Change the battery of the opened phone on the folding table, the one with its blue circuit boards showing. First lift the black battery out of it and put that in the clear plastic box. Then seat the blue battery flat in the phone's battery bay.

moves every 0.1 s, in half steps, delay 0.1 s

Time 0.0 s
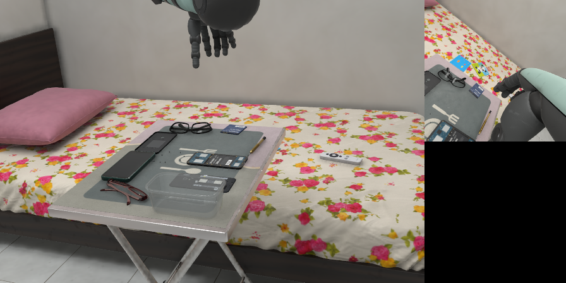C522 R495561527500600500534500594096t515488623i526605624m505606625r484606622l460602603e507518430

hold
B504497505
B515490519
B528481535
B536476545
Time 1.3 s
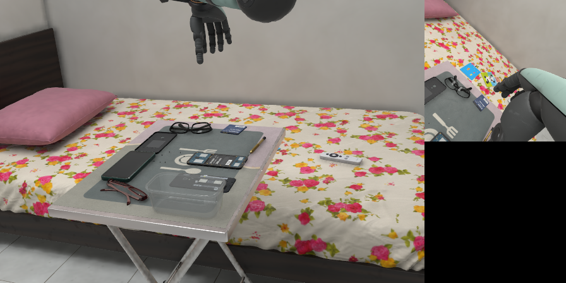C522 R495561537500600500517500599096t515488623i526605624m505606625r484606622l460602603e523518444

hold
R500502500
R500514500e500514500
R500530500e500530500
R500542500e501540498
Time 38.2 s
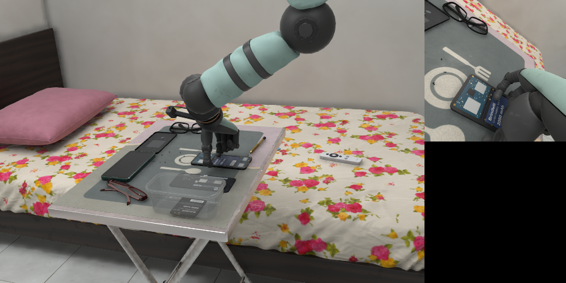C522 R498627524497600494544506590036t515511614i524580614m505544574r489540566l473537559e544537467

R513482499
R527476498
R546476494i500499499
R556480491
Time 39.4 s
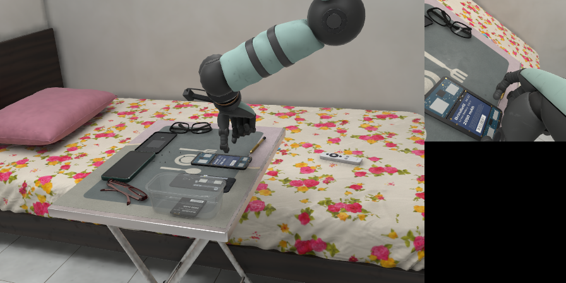C522 R508615523497600494540506591039t515509616i524584618m505544574r489540566l473537559e556533463

R491418532507476497500t500489504i501510504
R489426536507476497500t500490501i501510501
R493446529506484499500t500490499i501510499
R495468518503490499500t500492499i501508499
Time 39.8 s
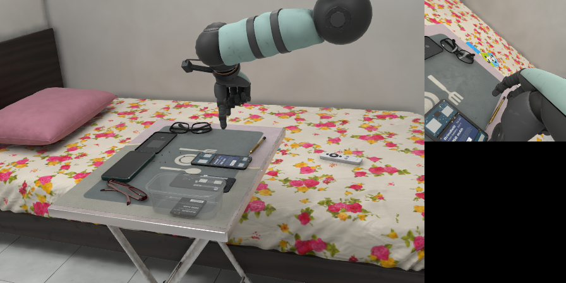C522 R507598529500600498523502597059t515496625i525597626m505544574r489540566l473537559e556532458

R497486508t500494499
hold
R500500500
hold
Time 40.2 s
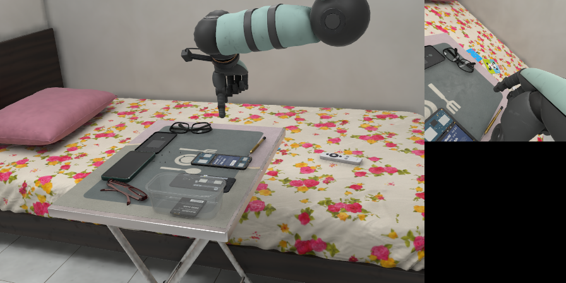C522 R506593532500600500519500598072t515488623i526605624m505544574r489540566l473537559e555532456

hold
hold
hold
hold
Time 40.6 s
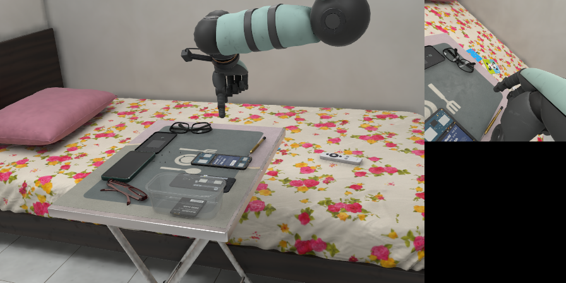C522 R506593532500600500519500598072t515488623i526605624m505544574r489540566l473537559e555532456

hold
hold
hold
hold
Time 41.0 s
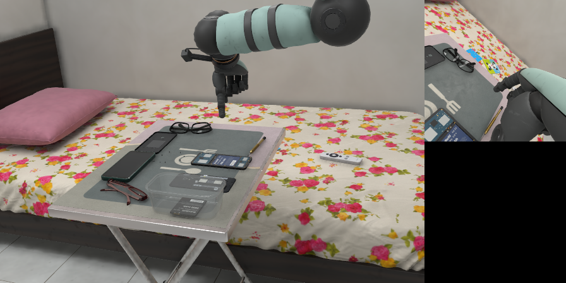C522 R506593532500600500519500598072t515488623i526605624m505544574r489540566l473537559e555532456

done
